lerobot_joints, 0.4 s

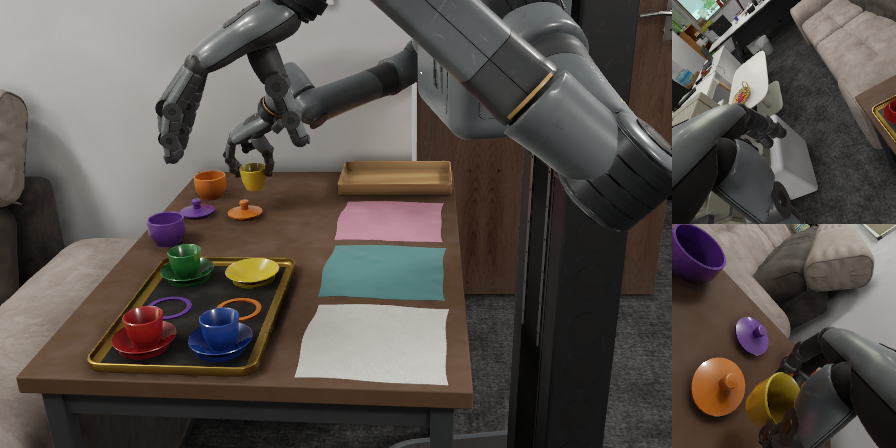R joints -14 61 -20 130 6 -78 59, 437 -373 93, -7 -25 -96, 95 -32 2, 48, tips 16 12 123, 26 77 125, 6 77 124, -14 43 56. L joints -11 66 47 132 78 -97 21, 416 442 389, 0 0 -100, -100 0 0, 96, tips 17 13 122, 29 -106 123, 6 -107 125, -18 -107 121. Torso joints 659. Base. Camera 377 1150 584, -7 -92 -38, -99 9 -4
{"right_j1.pos": -14.3, "right_j2.pos": 60.7, "right_j3.pos": -19.6, "right_j4.pos": 130.2, "right_j5.pos": 6.2, "right_j6.pos": -77.7, "right_j7.pos": 59.2, "right_grip.pos": 50, "right_thumb_x.pos": 16.5, "right_thumb_y.pos": 12.4, "right_thumb_z.pos": 123.4, "right_index_x.pos": 26.3, "right_index_y.pos": 77.2, "right_index_z.pos": 124.7, "right_middle_x.pos": 5.6, "right_middle_y.pos": 77.3, "right_middle_z.pos": 124.4, "right_ring_x.pos": -13.6, "right_ring_y.pos": 43.3, "right_ring_z.pos": 56.1, "left_j1.pos": -11.4, "left_j2.pos": 66.5, "left_j3.pos": 46.5, "left_j4.pos": 131.7, "left_j5.pos": 77.9, "left_j6.pos": -96.6, "left_j7.pos": 21.2, "left_grip.pos": 100, "left_thumb_x.pos": 16.9, "left_thumb_y.pos": 12.7, "left_thumb_z.pos": 121.9, "left_index_x.pos": 29.1, "left_index_y.pos": -106.0, "left_index_z.pos": 123.5, "left_middle_x.pos": 5.6, "left_middle_y.pos": -106.9, "left_middle_z.pos": 124.6, "left_ring_x.pos": -18.0, "left_ring_y.pos": -107.0, "left_ring_z.pos": 121.0, "t1.pos": 659.5, "forward.pos": 0.0, "left.pos": 0.0, "turn_left.pos": 0.0}

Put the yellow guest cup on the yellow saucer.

{"right_j1.pos": -4.4, "right_j2.pos": 53.7, "right_j3.pos": -32.6, "right_j4.pos": 132.3, "right_j5.pos": 0.0, "right_j6.pos": -87.2, "right_j7.pos": 60.5, "right_grip.pos": 35, "right_thumb_x.pos": 16.7, "right_thumb_y.pos": 23.1, "right_thumb_z.pos": 122.5, "right_index_x.pos": 25.4, "right_index_y.pos": 70.6, "right_index_z.pos": 124.0, "right_middle_x.pos": 5.6, "right_middle_y.pos": 71.7, "right_middle_z.pos": 123.1, "right_ring_x.pos": -13.4, "right_ring_y.pos": 43.4, "right_ring_z.pos": 56.2, "left_j1.pos": -11.5, "left_j2.pos": 66.3, "left_j3.pos": 46.5, "left_j4.pos": 131.8, "left_j5.pos": 77.9, "left_j6.pos": -96.6, "left_j7.pos": 21.1, "left_grip.pos": 100, "left_thumb_x.pos": 16.9, "left_thumb_y.pos": 12.7, "left_thumb_z.pos": 121.9, "left_index_x.pos": 29.1, "left_index_y.pos": -106.0, "left_index_z.pos": 123.5, "left_middle_x.pos": 5.6, "left_middle_y.pos": -106.9, "left_middle_z.pos": 124.6, "left_ring_x.pos": -18.0, "left_ring_y.pos": -107.0, "left_ring_z.pos": 121.0, "t1.pos": 659.8, "forward.pos": 0.0, "left.pos": 0.0, "turn_left.pos": 0.0}
